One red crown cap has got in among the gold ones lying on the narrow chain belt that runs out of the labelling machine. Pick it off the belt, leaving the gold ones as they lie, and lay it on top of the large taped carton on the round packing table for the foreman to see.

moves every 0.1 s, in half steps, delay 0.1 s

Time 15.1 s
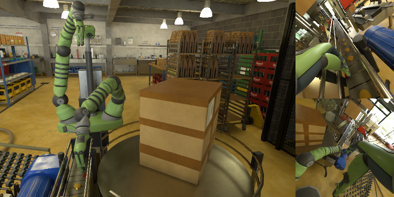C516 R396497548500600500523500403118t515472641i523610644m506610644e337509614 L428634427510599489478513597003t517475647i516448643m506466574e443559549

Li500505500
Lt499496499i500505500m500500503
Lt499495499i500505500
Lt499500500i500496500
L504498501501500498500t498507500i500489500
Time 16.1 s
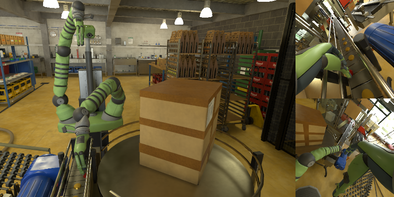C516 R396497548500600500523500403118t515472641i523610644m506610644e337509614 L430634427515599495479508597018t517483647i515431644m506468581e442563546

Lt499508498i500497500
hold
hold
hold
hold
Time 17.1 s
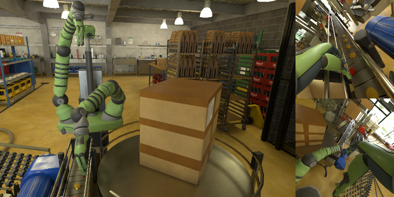C516 R396497548500600500523500403118t515472641i523610644m506610644e337509614 L432634428520598499478505597022t517485647i515428644m506467582e441565545

hold
hold
hold
hold
hold
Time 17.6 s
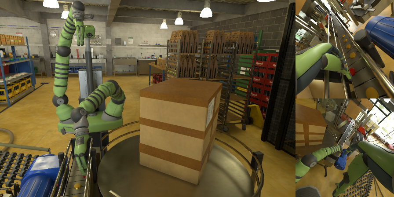C516 R396497548500600500523500403118t515472641i523610644m506610644e337509614 L432634428520598499478505597022t517485647i515428644m506467582e441565545

hold
hold
hold
hold
hold
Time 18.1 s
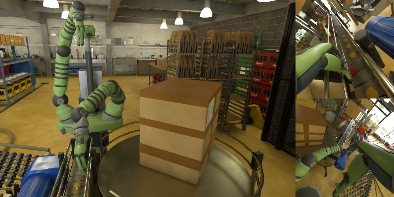C516 R396497548500600500523500403118t515472641i523610644m506610644e337509614 L432634428520598499478505597022t517485647i515428644m506467582e441565545

hold
Lm500499501
hold
hold
L499510502i500499500
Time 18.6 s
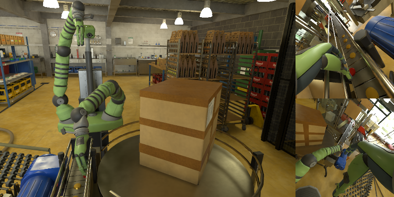C516 R396497548500600500523500403118t515472641i523610644m506610644e337509614 L432634428520598499478505597023t517485647i515428644m506467582e441565545

L499524504t499507498i500498500
L500532504
L500528504
L501518503500500500500t498506498
hold
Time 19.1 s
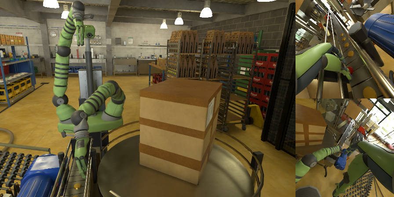C516 R396497548500600500523500403118t515472641i523610644m506610644e337509614 L432639428520598499478505598025t517487646i515426644m506467582e441566545

Lt498506499
Lt498507498
Lt498508498m500500499
Lt498508498
L501500503t498509498
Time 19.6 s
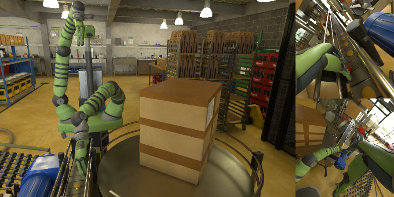C516 R396497548500600500523500403118t515472641i523610644m506610644e337509614 L432640428520598500478505598027t516489646i515426644m506467582e441566544

L501496503t498508498
L499494502t499496500i500505500
Lt499495500m501499499
L499494502t500495500i500505500
Lt499499500i500501500
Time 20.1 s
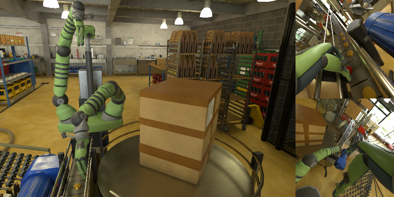C516 R396497548500600500523500403118t515472641i523610644m506610644e337509614 L432639428520598500478504598024t516487646i515430644m506466581e440566544

Lt499496500i500504499m500500498
Li500504499m500500496
hold
Lt499499500i500499501m500501501
L499500502i500500501
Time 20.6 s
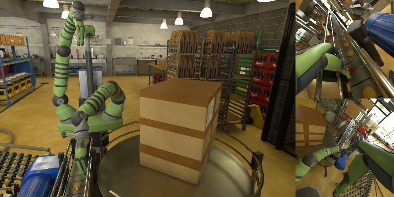C516 R396497548500600500523500403118t515472641i523610644m506610644e337509614 L432639428520598500478505598018t516483647i515435643m506465579e440566545

L499506502t499501499
L499508502t499495499i500505500
Li500505500
Lt499495499i500505500
Lt499499500i500502500
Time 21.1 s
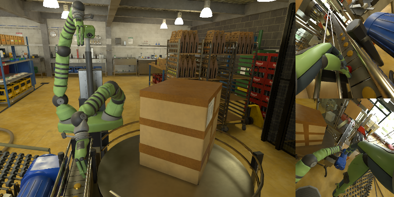C516 R396497548500600500523500403118t515472641i523610644m506610644e337509614 L432640428520598500478505598012t516479647i515438644m506466581e440567544

Lt499496500i500504498m501501499
Lt499494500i500506497m501501496
Li500505498
Lt499493500i500504499m500500496
Lt499493500i501505499m500500496
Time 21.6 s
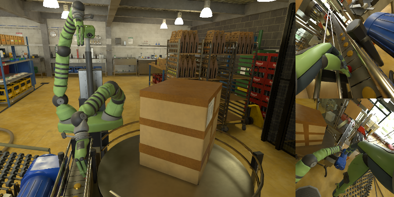C516 R396497548500600500523500403118t515472641i523610644m506610644e337509614 L432640428520598500478505598009t516478647i515441642m506466579e440567544

L501504503t499492500i501506499m500500496
Lt499491500i501507498m501500496
Lt500490500i501508498m501500496
Lt500489500i501509497
L500504504496502499500
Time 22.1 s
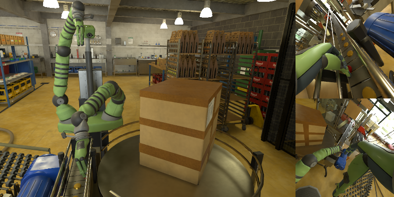C516 R396497548500600500523500403118t515472641i523610644m506610644e337509614 L432640428520598499478505597009t516477647i515441643m506466577e440566544

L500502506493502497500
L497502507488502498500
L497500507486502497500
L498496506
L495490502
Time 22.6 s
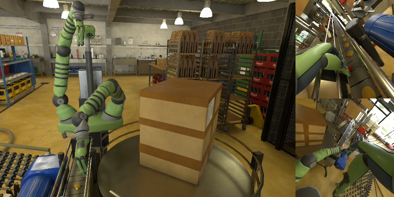C516 R396497548500600500523500403118t515472641i523610644m506610644e337509614 L432639428521597493480512597008t516477647i516441643m506465577e440561547

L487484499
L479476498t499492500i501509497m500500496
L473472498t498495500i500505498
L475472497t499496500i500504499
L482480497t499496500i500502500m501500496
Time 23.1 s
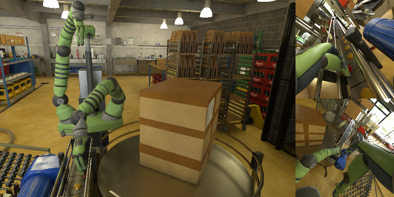C516 R396497548500600500523500403118t515472641i523610644m506610644e337509614 L429636427521597491480513597003t516473647i516445642m506465575e438561547

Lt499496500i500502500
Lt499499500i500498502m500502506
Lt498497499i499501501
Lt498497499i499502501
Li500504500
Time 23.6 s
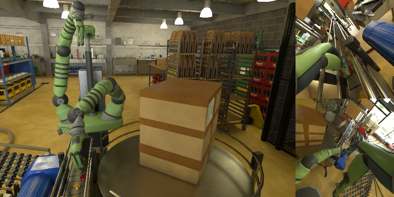C516 R396497548500600500523500403118t515472641i523610644m506610644e337509614 L427634427522597492480513597001t516471646i515445644m506466579e437561547

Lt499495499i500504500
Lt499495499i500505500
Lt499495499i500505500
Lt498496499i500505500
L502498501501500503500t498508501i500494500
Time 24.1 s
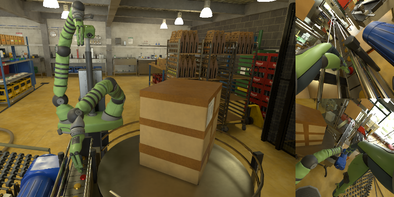C516 R396497548500600500523500403118t515472641i523610644m506610644e337509614 L427634427522597492480513597000t517465646i515451644m506467580e437561547

L505498498502500507500t498515501i500488500
L511498494504500512500t499519501i500483500
L516498491507498520500t499519500i500483500
L517498489507498522500
L514498491507500520500t499508499m500498501
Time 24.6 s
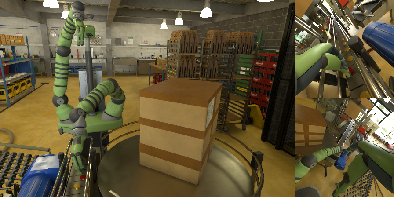C516 R396497548500600500523500403118t515472641i523610644m506610644e337509614 L428634426514599494479509597020t516484647i515432644m506468581e441565545

L510498495i500499500
L507498498503500508500t499506499i500497500
Lt499505499
hold
hold
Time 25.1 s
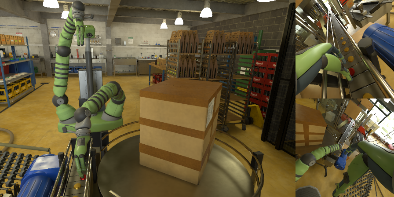C516 R396497548500600500523500403118t515472641i523610644m506610644e337509614 L430635425507600497478504597029t516490646i515426644m506466582e444567544

L499498502m501500499
L499504502
L499516502
L499524502
L499526502
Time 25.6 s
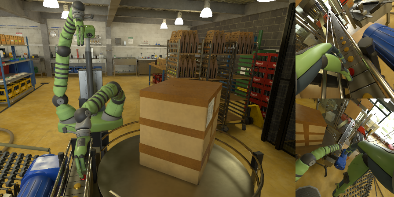C516 R396497548500600500523500403118t515472641i523610644m506610644e337509614 L430636425506600497478504597029t516491646i515426644m507467582e444568544

L499522502
L499516502
L499510502
hold
Lt498503500
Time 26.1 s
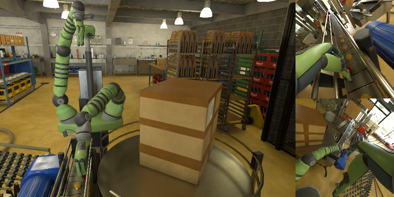C516 R396497548500600500523500403118t515472641i523610644m506610644e337509614 L430640424506600497478504597029t517491646i515426644m507467582e444569543

hold
Lt498503500
L500502504t497503499
Lt497503499
Lt497503499
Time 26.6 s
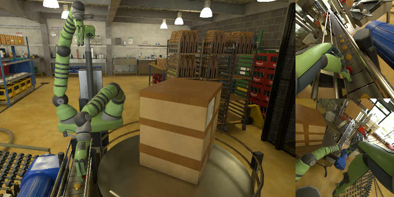C516 R396497548500600500523500403118t515472641i523610644m506610644e337509614 L430640424506600497478504597031t516493646i515426644m507467581e444569543

hold
L501498503
L501496503t498498500i500503500
Lt499495501i500505500
L501496503i500505500
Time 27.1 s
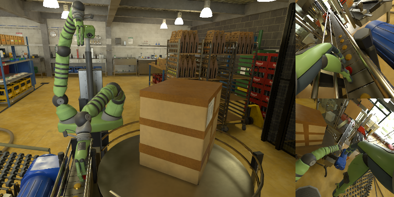C516 R396497548500600500523500403118t515472641i523610644m506610644e337509614 L430640425506600498478504597030t516492646i515428644m507467581e444569544

Lt499495500i500505500
Lt499496500i500504500
Lt499496500
Lt499498500i500502499
Lt499496501i500504499m500501497
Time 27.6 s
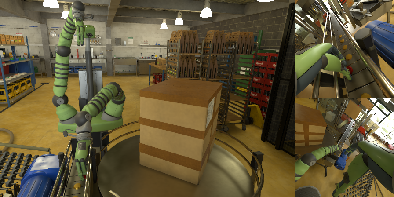C516 R396497548500600500523500403118t515472641i523610644m506610644e337509614 L430639425506600498478504597022t516487646i515434644m507466581e444569544

Li500504499m500500496
L499502502m500500496
L499508502m500500496
Lt499498500m500500496
Lm500500496
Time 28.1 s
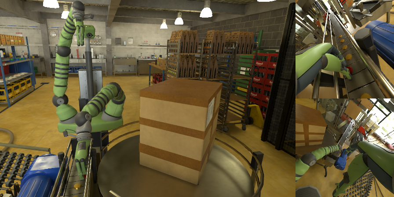C516 R396497548500600500523500403118t515472641i523610644m506610644e337509614 L430640425506600497478504597018t516485647i515438643m506466578e444569544

Lm501500496
Li500501500
Lt499497500m501501497
hold
Li500501500
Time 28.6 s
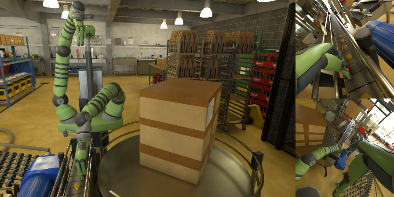C516 R396497548500600500523500403118t515472641i523610644m506610644e337509614 L430640425506600498478504597017t516484647i515439643m507465576e444569543

Lt499497500
Li500501500
Lt499496500i500501500
Li500501500
Li500501500
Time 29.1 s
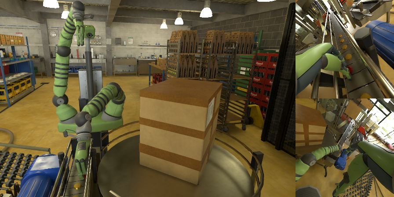C516 R396497548500600500523500403118t515472641i523610644m506610644e337509614 L430640425506600498478504597016t516484647i515440643m507465575e444569543

Lt499492501i500505499
Lt500488501i501508498m500500496
Lt499490501i500506499
Lt499493500i500501500m500500496
Lt499493500i500502499
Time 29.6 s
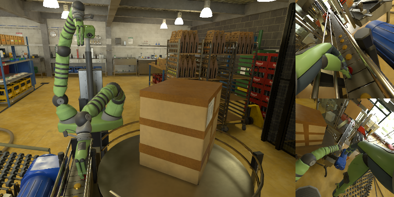C516 R396497548500600500523500403118t515472641i523610644m506610644e337509614 L430640425506600497478504597012t516482647i515444642m506465573e444569544

Lt500491500i501504499m500500497
Lt500490501i501505499m500500497
Lt500489501m501500496
Lt499488501i500507498
hold
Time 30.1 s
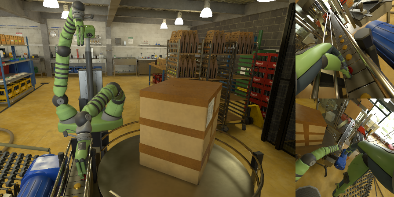C516 R396497548500600500523500403118t515472641i523610644m506610644e337509614 L430640425506600497478504597012t516481647i516444643m507464571e444569544

L499506502496500499500i501508497m500499496
L499506504493500497500
L500504506489500496500
L500504506486500497500
L500500506488502498500
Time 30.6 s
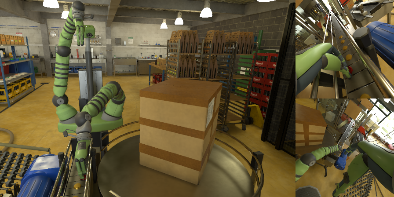C516 R396497548500600500523500403118t515472641i523610644m506610644e337509614 L430640425508599493478509597012t516480647i516444643m506463569e444565545

L500496504
L500490504
L499484502498500499500
L499484502
L499488504
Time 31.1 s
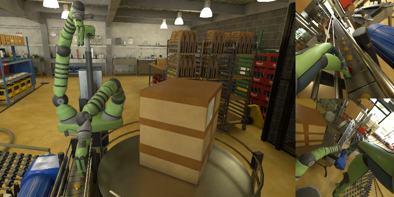C516 R396497548500600500523500403118t515472641i523610644m506610644e337509614 L430638425508599489479513597007t516476648i516446642m506463569e443562547

Li500503499m501501497
L499496502t499494499i500502500
Li500502500
Lt499494499i500503500m500501498
Lt498502499i498494504m500504513
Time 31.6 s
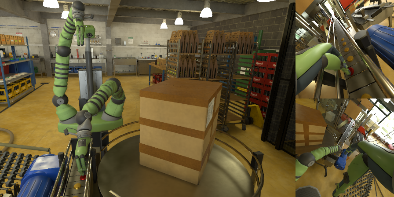C516 R396497548500600500523500403118t515472641i523610644m506610644e337509614 L430637425509599489479513597000t517470647i517453640m507462568e443562547

Lt498499499i498497504
Lt498498499i499499502
Lt498496499i500505500
Lt498496499i500506500
Lt498502500i500497500
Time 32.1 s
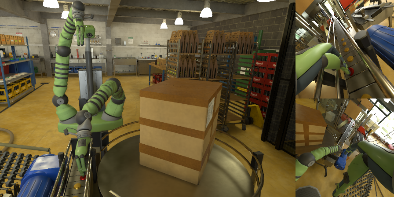C516 R396497548500600500523500403118t515472641i523610644m506610644e337509614 L430637425509599489479513597000t517469646i515451644m507466578e443562547

L500496500504500501500t498509500i500489500
L500496500508500501500t499515500i500483500m500500503
L499496497512498502500t499517499i500484500
L499498497514498503500t499502499i500501500
Lt498503499i500501500m499499502
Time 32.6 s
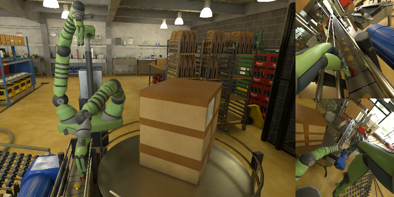C516 R396497548500600500523500403118t515472641i523610644m506610644e337509614 L430637425508599493478508597014t517480647i515435644m507467580e443566545

Lt498509499i500495500
Lt499514498i500490500
Li500492500
hold
hold
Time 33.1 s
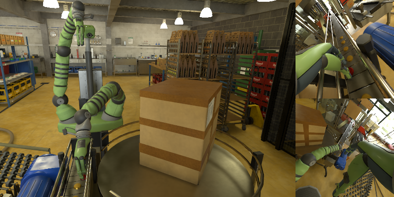C516 R396497548500600500523500403118t515472641i523610644m506610644e337509614 L430637424507600497478505597022t517484647i515429644m506466582e443567544

hold
hold
Lt499505499
hold
hold
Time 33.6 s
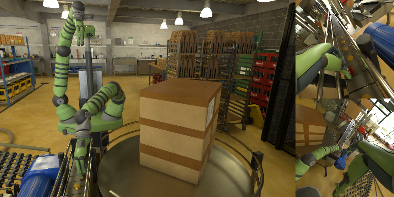C516 R396497548500600500523500403118t515472641i523610644m506610644e337509614 L430637424507600497478505597023t517486646i515429644m506466582e443567544

Lt499504499m501500499
Lt498503500
hold
L499504502
L499510502t499501500
